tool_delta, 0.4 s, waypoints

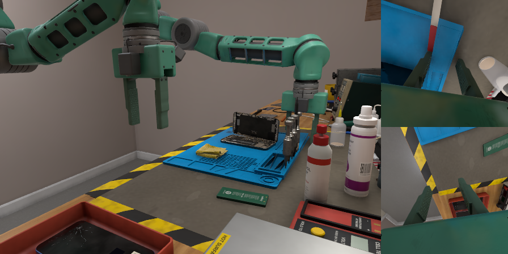R -84 104 467, 0 100 0, 84 0 -54, 61. L 311 221 705, -2 100 5, 84 4 -54, 56. Camera 228, -1 23 97, 100 4 0

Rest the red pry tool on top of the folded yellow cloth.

R501499499499500500500 L531492481499495500486
